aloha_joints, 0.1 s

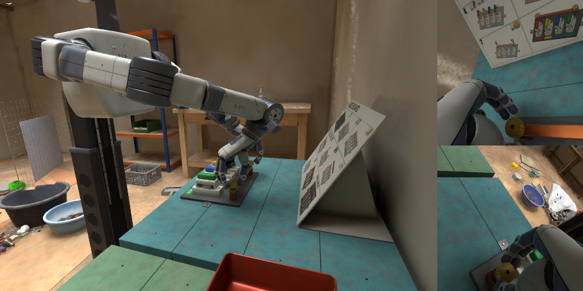R joints 77 8 -100 59 98 -109 -157, 516 -86 863, -1 -2 -100, -85 -52 1, 21, tips 16 28 124, 24 64 125, 7 64 125, -10 43 56, -22 41 51. L joints 43 27 -65 110 13 -106 91, 510 112 864, -1 0 -100, -86 -52 0, 37, tips 15 -21 125, 23 -72 125, 6 -73 126, -10 -40 66, -21 -40 59. Torso joints 725. Base. Camera 734 -684 1138, -38 89 -25, 92 38 -5
[0.756, 0.465, -1.139, 1.918, 0.232, -1.857, 1.590, 0.38, 0.015, -0.021, 0.125, 0.023, -0.072, 0.125, 0.006, -0.073, 0.126, -0.010, -0.040, 0.066, -0.021, -0.040, 0.059, 1.349, 0.134, -1.740, 1.036, 1.719, -1.906, -2.743, 0.22, 0.016, 0.028, 0.124, 0.024, 0.064, 0.125, 0.007, 0.064, 0.125, -0.010, 0.043, 0.056, -0.022, 0.041, 0.051, 0.725, 0.000, 0.000, 0.000]

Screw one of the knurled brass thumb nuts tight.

[0.756, 0.465, -1.139, 1.918, 0.232, -1.857, 1.590, 0.30, 0.015, -0.027, 0.124, 0.023, -0.067, 0.125, 0.006, -0.067, 0.126, -0.010, -0.040, 0.065, -0.021, -0.040, 0.059, 1.348, 0.134, -1.740, 1.035, 1.719, -1.905, -2.743, 0.06, 0.016, 0.044, 0.120, 0.023, 0.056, 0.123, 0.006, 0.057, 0.122, -0.010, 0.044, 0.055, -0.021, 0.041, 0.051, 0.725, 0.000, 0.000, 0.000]
